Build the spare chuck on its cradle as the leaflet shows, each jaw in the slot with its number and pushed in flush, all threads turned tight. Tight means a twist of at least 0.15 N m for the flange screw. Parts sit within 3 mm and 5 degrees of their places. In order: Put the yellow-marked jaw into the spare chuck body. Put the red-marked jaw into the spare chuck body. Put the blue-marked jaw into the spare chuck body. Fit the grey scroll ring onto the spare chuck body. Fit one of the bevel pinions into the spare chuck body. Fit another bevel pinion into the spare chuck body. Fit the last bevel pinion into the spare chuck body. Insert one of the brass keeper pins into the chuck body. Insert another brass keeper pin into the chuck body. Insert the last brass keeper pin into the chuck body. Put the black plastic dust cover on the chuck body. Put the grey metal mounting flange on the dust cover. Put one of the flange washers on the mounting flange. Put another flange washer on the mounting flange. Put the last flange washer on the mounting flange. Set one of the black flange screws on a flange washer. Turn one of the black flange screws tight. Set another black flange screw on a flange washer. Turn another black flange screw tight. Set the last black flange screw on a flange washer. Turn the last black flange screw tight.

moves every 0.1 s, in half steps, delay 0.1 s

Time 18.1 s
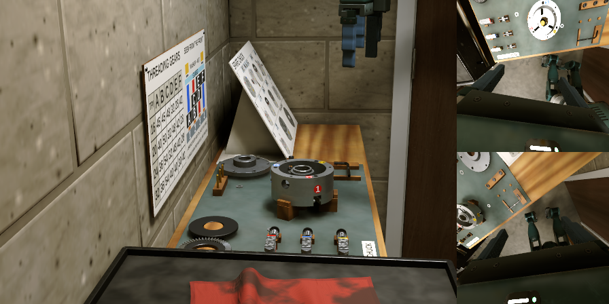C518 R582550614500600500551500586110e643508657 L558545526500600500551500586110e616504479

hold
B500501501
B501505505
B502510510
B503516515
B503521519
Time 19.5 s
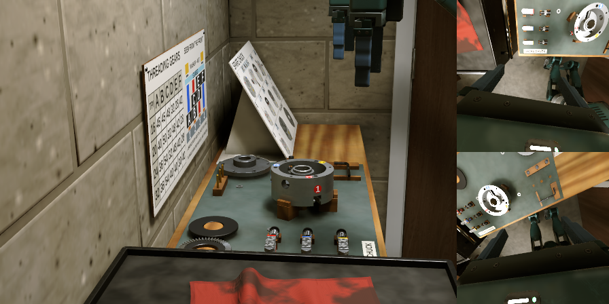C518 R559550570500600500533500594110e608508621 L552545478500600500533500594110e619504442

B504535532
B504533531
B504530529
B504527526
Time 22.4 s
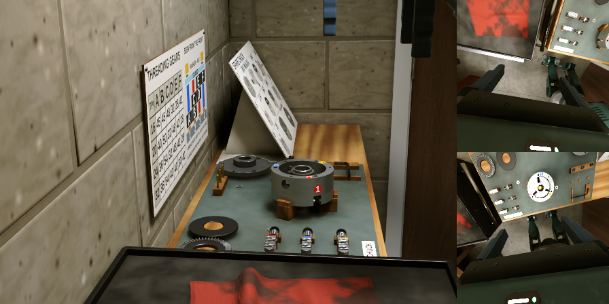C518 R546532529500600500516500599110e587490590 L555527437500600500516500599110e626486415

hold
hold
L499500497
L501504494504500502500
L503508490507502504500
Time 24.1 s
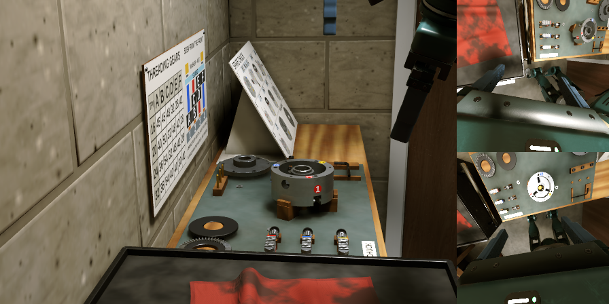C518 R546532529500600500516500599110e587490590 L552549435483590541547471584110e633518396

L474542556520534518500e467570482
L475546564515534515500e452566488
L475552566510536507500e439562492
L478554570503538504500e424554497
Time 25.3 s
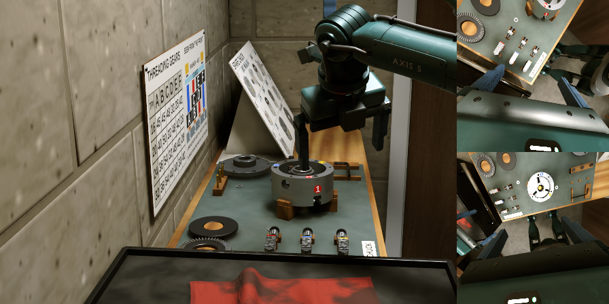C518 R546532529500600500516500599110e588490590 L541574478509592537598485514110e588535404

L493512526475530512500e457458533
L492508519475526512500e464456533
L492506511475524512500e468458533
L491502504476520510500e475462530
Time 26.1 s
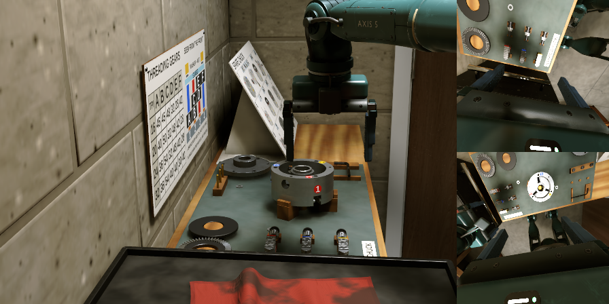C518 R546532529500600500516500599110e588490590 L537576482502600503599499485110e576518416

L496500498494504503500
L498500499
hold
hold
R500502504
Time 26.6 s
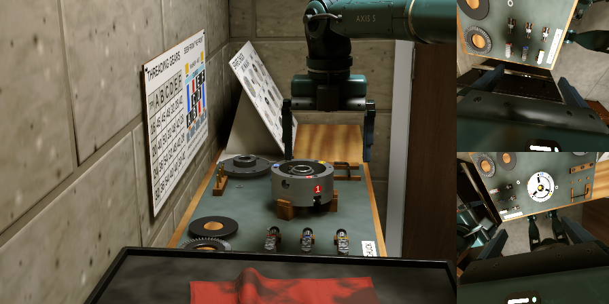C518 R546532529500600500516500599110e588490590 L537576482500600500599500483110e576517417

R505510523
R514518551
R522530580
R528538604e527510606
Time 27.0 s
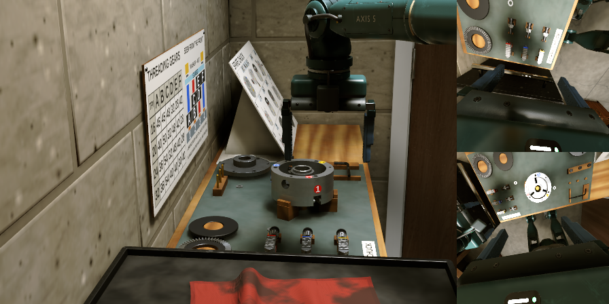C518 R548535536500600500516500599110e589491602 L537576482500600500599500483110e576517417

R530542612e537516609
R530542612e541524604
R530542612e546530600
R530542612e551534594
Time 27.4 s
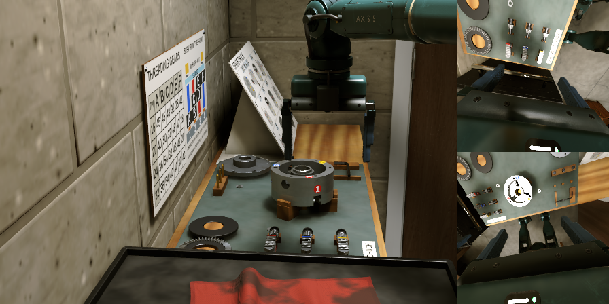C518 R554544561499600500516500599110e598496626 L537576482500600500599500483110e576517417

R530542612e558540586
R531542610e562544579
R530542612e566548575
R530542612e570552568
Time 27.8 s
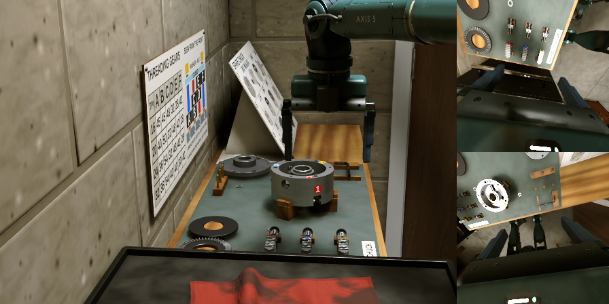C518 R560553585499600500516500599110e612506644 L537576482500600500599500483110e576517417

R531542610e572556560
R531542610e576560553
R530540608501502498500e575558543
R527538601e567554532
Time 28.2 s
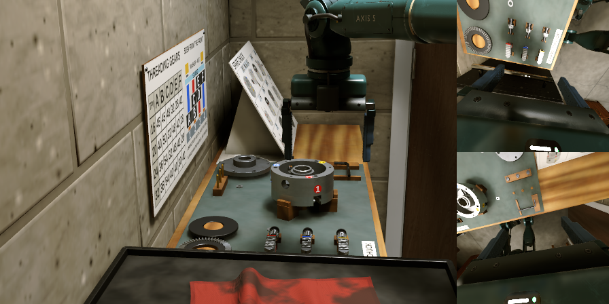C518 R567562610500600500516500599110e629519656 L537576482500600500599500483110e576517417

R519528574e550538520
R511518547e531522510
R505506521
R502500505
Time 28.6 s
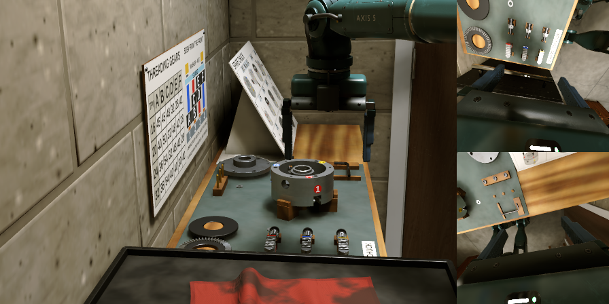C518 R570568624500600500517500599110e636525659 L537576482500600500599500483110e576517417

R500498500500500500500
hold
L500504500500500500460
L505522503500500500460
L513546505500500500460
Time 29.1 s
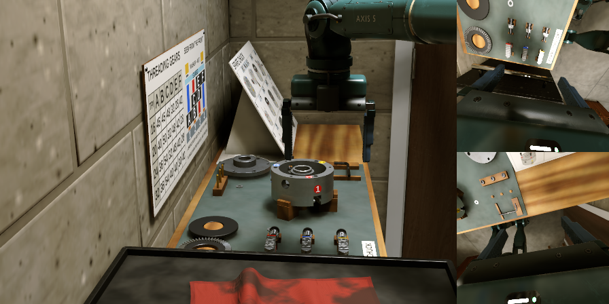C518 R570567624500600500517500599110e636525659 L537577482500600500599500483101e575518417

L519576510500498500460
L523598512500498500460e483528507
L525604513500500500460e481526510
L524596511500500500462
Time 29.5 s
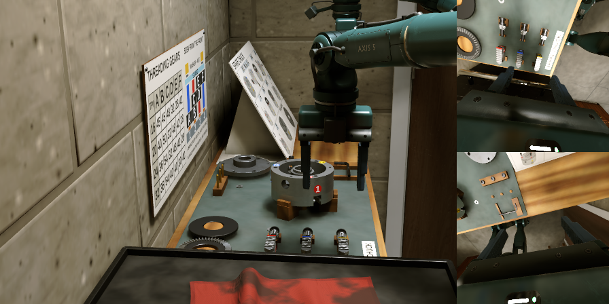C518 R570567624500600500517500599110e636524659 L541595484500600500599500484065e572523418

L519572508500498500500
L511544506
L505518503
hold
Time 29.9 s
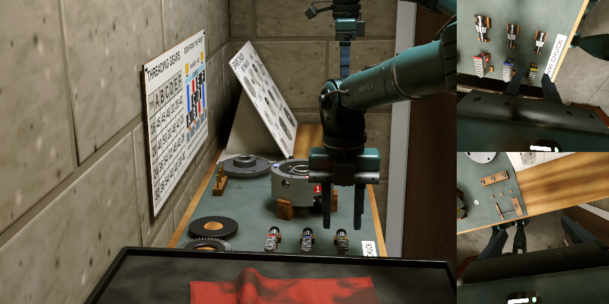C518 R570567624500600500517500599110e636524659 L544609486500600500599500485031e569527420

L500500500
hold
hold
L500510500500500500494
L500522500
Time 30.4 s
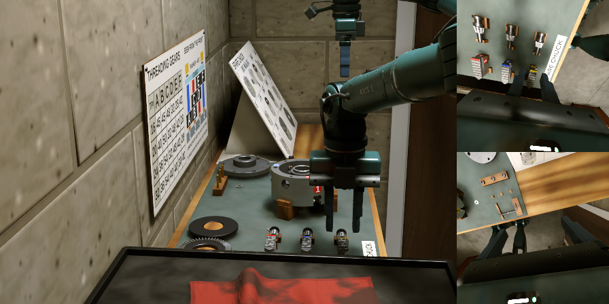C518 R570567624500600500517500599110e636524659 L545610486500600500599500485029e569528420

L500534500
L502542501
L502534501
L502520501
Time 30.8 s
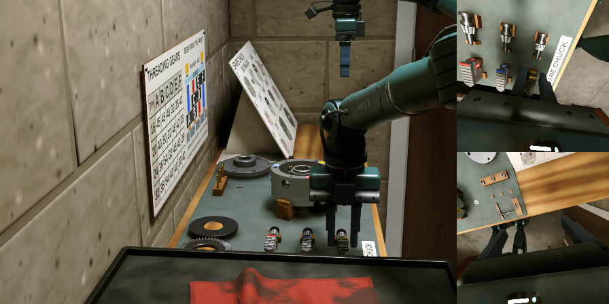C518 R570567624500600500517500599110e636524659 L545617486500600500599500485025e568531421

L500508500
hold
L500500500
L500500500500500500474
hold
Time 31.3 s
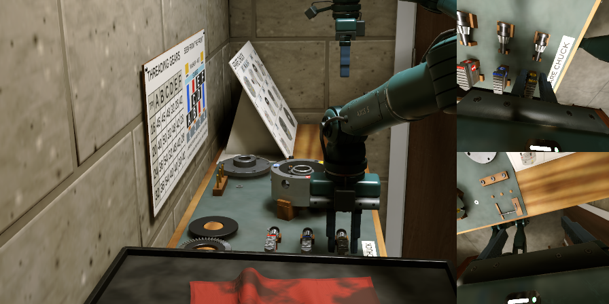C518 R570567624500600500517500599110e636524659 L545618486500600500599500485023e567532422

hold
hold
hold
hold
L500480500e504486497
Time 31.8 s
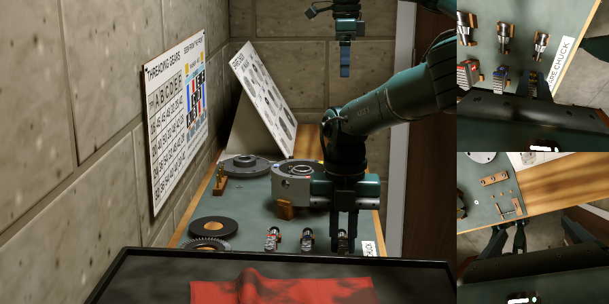C518 R570567624500600500517500599110e636524659 L545618486500600500599500485015e567532422

L500458500e508476493
L500434500e515470490
L501416503e517466489
L501416510500502500500e513464498
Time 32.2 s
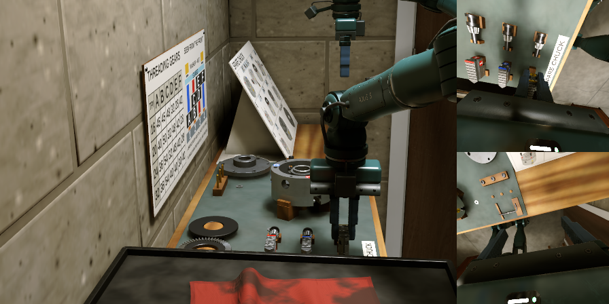C518 R570567624500600500517500599110e636524659 L545608486500600500599500485015e570526420

L505426525500504500500e500470509
L508446552498510499500e478472536
L508466577498514499500e459474562
R499502502 L512484600500518500500e450476589
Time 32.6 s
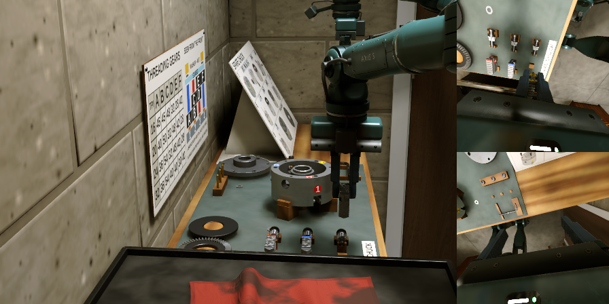C518 R570567624500600500517500599110e636524659 L546593494500600500598500479015e566519427

L515494615500520500500e446482603
L518500621500520500500e451490612
L517500623502522501500e460496615
L516500622502522501500e471500616
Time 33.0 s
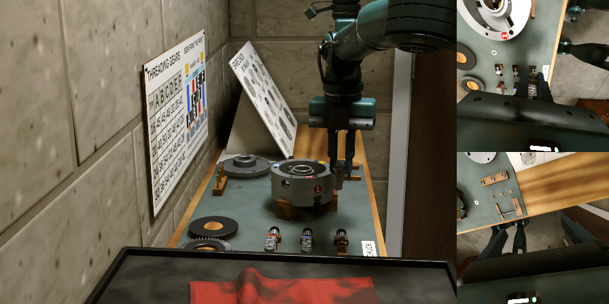C518 R570567624500600500517500599110e636524659 L549592519500600499594499465015e556517451

L516500622502522501500e480504617
L517500620500522500500e489508617
L516498622500520500500e498512617
L514502617502520501500e506516610
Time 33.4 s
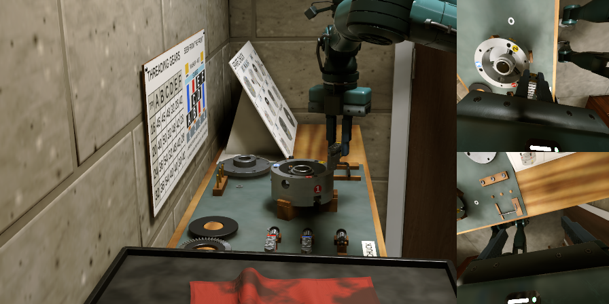C518 R570567624500600500517500599110e636524659 L553592546501600499587499450015e553518477

L513508607502520501500e513520602
L507522583502516501500
L501536557502510501500
L496554525
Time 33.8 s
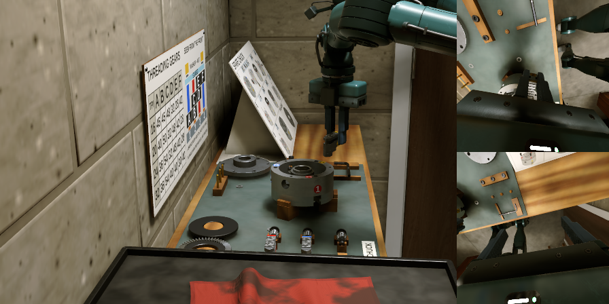C518 R570567624500600500517500599110e636524659 L556596568501600500579499439015e555524495

L492566502499502502500
L490572493e497534505
L491568491e497530501
L493550492
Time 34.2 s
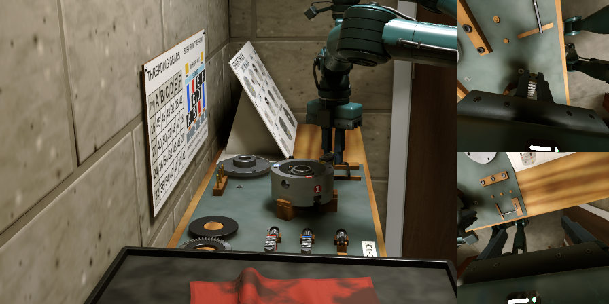C518 R570567624500600500517500599110e636524659 L554612568500600500578500438015e555532498

L497530494
L497512496
hold
L500500500
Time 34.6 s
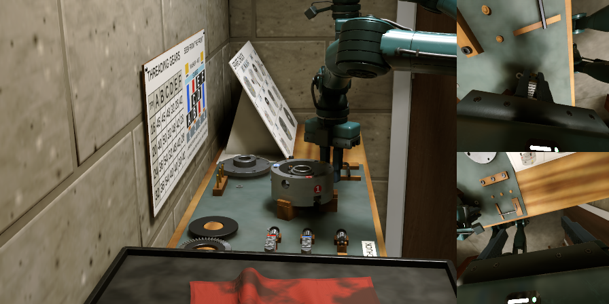C518 R570567624500600500517500599110e636524659 L553617568500600500578500438015e554535497

hold
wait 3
L497498496500502500500
L495498493
L491498491
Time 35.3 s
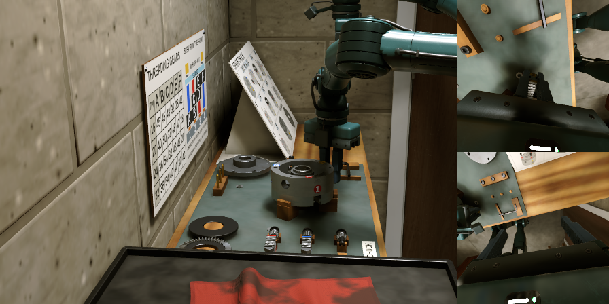C518 R570567624500600500517500599110e636524659 L553617567500600500578500437015e554535497

L491500491
L493500492
L497500494
hold
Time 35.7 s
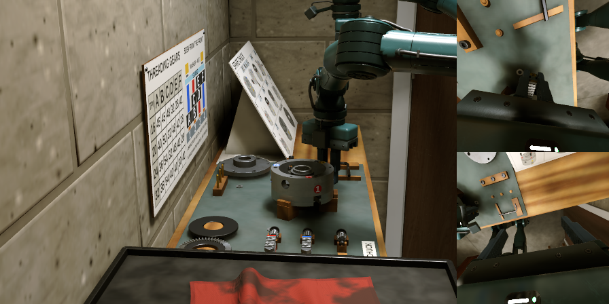C518 R570567624500600500517500599110e636524659 L552617565500600500578500437015e553535495

hold
L498500499
hold
L497500496
L490500485
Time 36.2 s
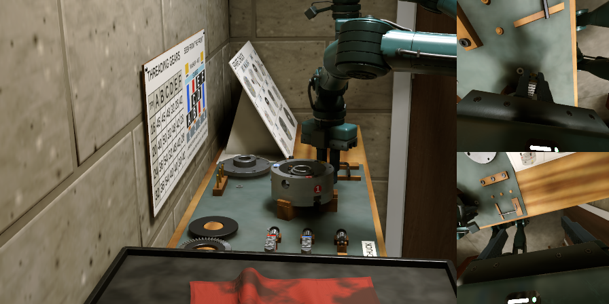C518 R570567624500600500517500599110e636524659 L551617565500600499578500437015e553535495

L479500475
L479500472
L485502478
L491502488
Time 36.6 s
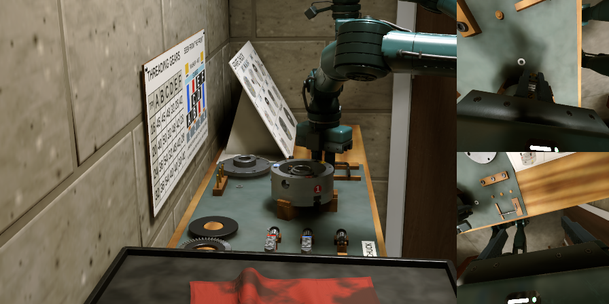C518 R570567624500600500517500599110e636524659 L547616560500600500578500437015e552534490

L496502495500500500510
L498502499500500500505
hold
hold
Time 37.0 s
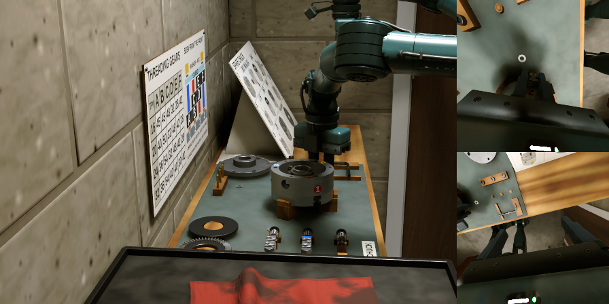C518 R570567624500600500517500599110e636524659 L547617559500600500578500437020e552535489

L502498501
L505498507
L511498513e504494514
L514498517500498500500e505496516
